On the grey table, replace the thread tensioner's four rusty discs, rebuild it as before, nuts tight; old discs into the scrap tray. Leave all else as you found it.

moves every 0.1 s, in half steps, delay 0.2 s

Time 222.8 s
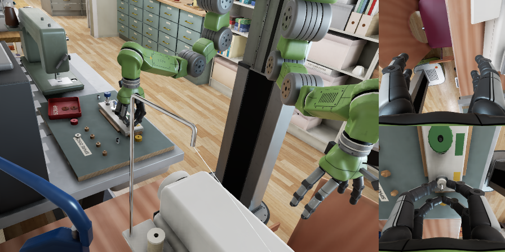C531 R462639476500600500580500560014t518485646i518515646m482506643r482494643e514595530 L593612366500600500407500462126t518574647i518426647m482426647r482574647e592575438

Rt500507497i500491497m500496498r500504498
Rt500499500i500499500m500499500r500501500
Ri500501500m500501500r500499500
Rt500499500i500501500m500502500r500498500
Rt500499500i500502500m500502500r500498500
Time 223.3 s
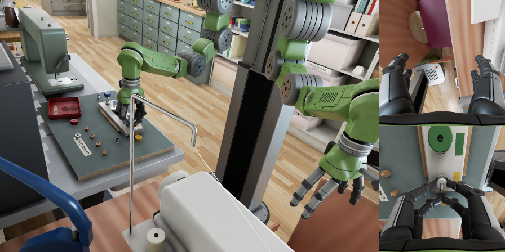C531 R462640476500600500580500560016t518484646i518516646m482506643r482494643e514595530 L593612366500600500407500462126t518574647i518426647m482426647r482574647e592575438

Rt500498500i500502500m500503500r500497500
Rt500496499i500503499m500503500r500497500
Rt500497500m500503500r500497500
Ri500501500m500507502r500493502
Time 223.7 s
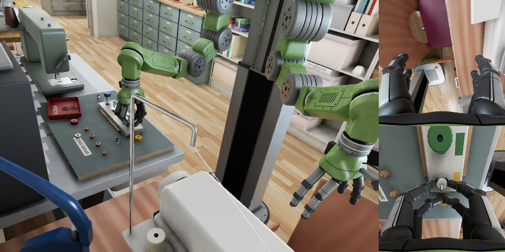C531 R462640476500600500580500560020t518482647i518518646m482509643r482491643e514595530 L593612365500600500407500462126t518574647i518426647m482426647r482574647e592575438

Rm500508503r500492503
R499496502i500500501m500508502r500492502
R499490502m500505501r500495501
R501482503m500503501r500497501
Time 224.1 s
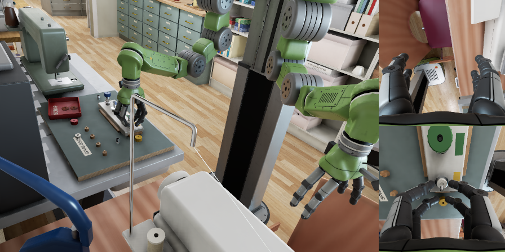C531 R462640476500600500580500560026t518479646i518520646m482515645r482485645e514595530 L593612366500600500407500462126t518574647i518426647m482426647r482574647e592575438

R501476503
R501470503
R501468503i500501500
R497464495
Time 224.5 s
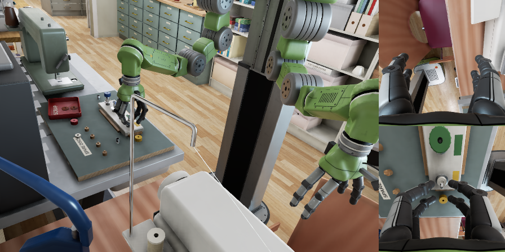C531 R462636476500600500580500560026t518479647i518521646m482520646r482480646e514593530 L593612366500600500407500462126t518574647i518426647m482426647r482574647e592575438

R494462486
R488472465
R482490439e470474457
R480512433
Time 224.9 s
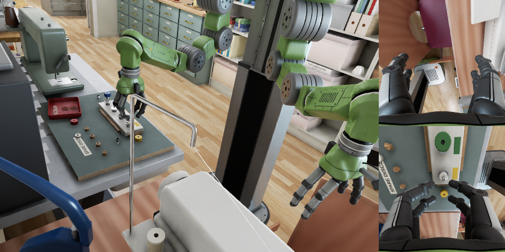C531 R462629474500600500580500560026t518479647i518521647m482521647r482479647e512589528 L593612366500600500407500462126t518574647i518426647m482426647r482574647e592575438

R482532439
R487542456
R492540472
R497534484
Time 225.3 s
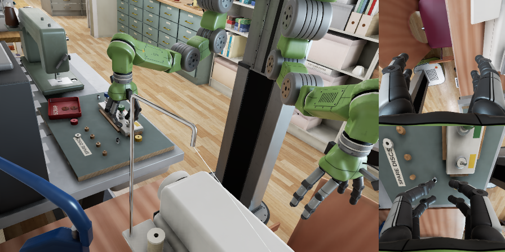C531 R458631460500600501580499560027t518479647i518521647m482521647r482479647e506586518 L593612365500600500407500462126t518574647i518426647m482426647r482574647e592574438

R499524491
R499514496
hold
hold
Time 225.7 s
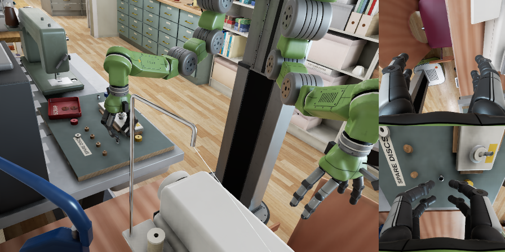C531 R456638455500600500580500560027t518479647i518521647m482521647r482479647e504589514 L593612366500600500407500462126t518574647i518426647m482426647r482574647e592574439

R499498504
hold
R499502502t500501500i500499500m500499500r500501500
R501508503t500509497i500487496m500487496r500513496
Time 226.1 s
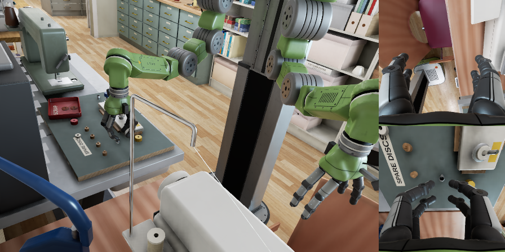C531 R456639455500600500580500560027t518479647i518521647m482521647r482479647e504589514 L593612365500600500407500462126t518574647i518426647m482426647r482574647e592574438

R501516503t500502500i500498500m500498500r500502500
R501524504t500507498i500490497m500490497r500510497
R499528504t500497502i500504502m500505502r500495502
R499526502
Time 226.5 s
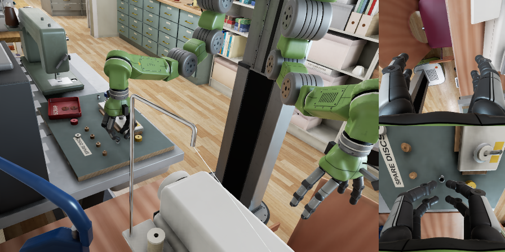C531 R456641455500600500580500560014t518484645i518515645m482514645r482486645e504590515 L593612365500600500407500462126t518574647i518426647m482426647r482574647e592574438

R501520503t500496501m500506502
R501514503
R501508503
hold
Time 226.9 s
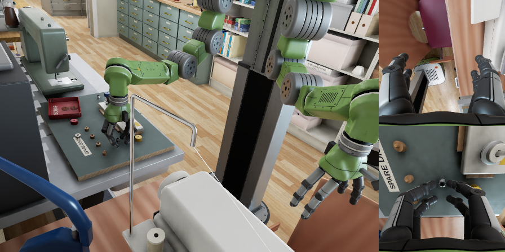C531 R456647455500600500580500560020t518482647i518518647m482518647r482482647e505592515 L593612365500600500407500462126t518574647i518426647m482426647r482574647e592574438

hold
Rt500502500i500497500m500497500r500503500
Rt500504500i500495500m500495500r500505500
Rt500504500i500495500m500495500r500505500
Rt500504500i500495500m500495500r500505500
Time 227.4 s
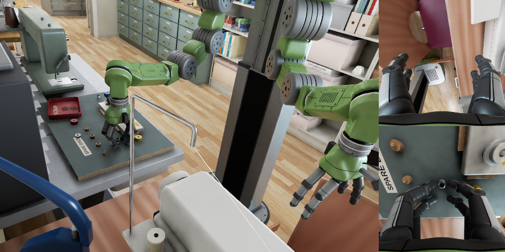C531 R456648455500600500580500560019t518482646i518517647m482517647r482483647e505593515 L593612365500600500407500462126t518574647i518426647m482426647r482574647e592574438

Ri500499500m500499500r500501500
Rt500504498i500493497m500493497r500507497
Rt500508497i500487495m500488495r500512495
Rt500510495i500483492m500485493r500515493
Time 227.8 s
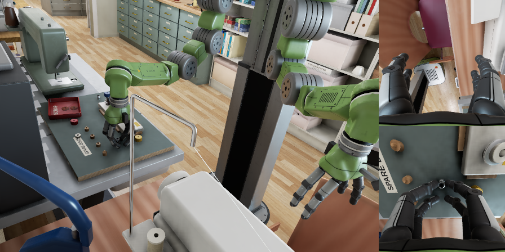C531 R456648455500600500580500560011t518487646i518513647m482512646r482488646e505593515 L593612365500600500407500462126t518574647i518426647m482426647r482574647e592574438

hold
Rt500511496r500510496
R501494503i500485494m500490496r500510496
R501488503
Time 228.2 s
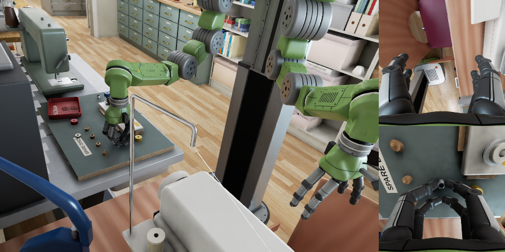C531 R456648455500600500580500560008t518487646i518511646m482506644r482494644e505593515 L593612365500600500407500462126t518574647i518426647m482426647r482574647e592574438

R499480502
R501464504
R503446509
R507430523
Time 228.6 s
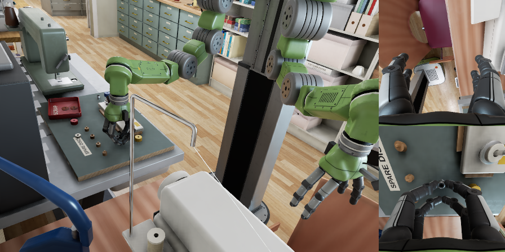C531 R456645455500600500580500560008t518488646i518512646m482506644r482494644e505592515 L593612365500600500407500462126t518574647i518426647m482426647r482574647e592574438

R510422539
R516434556
R520456567
R519482565
